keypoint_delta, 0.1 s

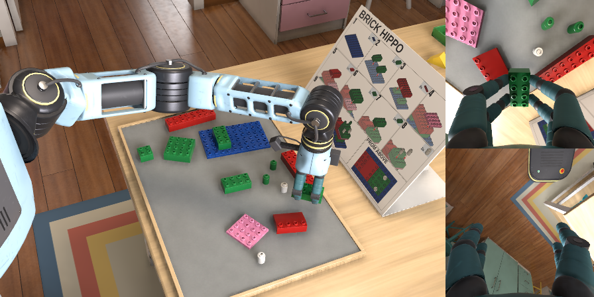R -168 566 39, 0 100 0, 33 0 94, 112, tips 19 -66 131, 19 66 131, -19 66 131, -19 -66 131. L 183 844 742, 0 100 -1, 30 1 95, 24, tips 19 20 130, 19 -21 131, -19 -21 131, -19 20 131. Base. Camera 913, 0 70 72, 100 0 0

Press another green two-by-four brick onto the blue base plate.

R500500500500500500500501500 L468502569503499481493499518t500472485i500542472m500542472r500459473 B500500500
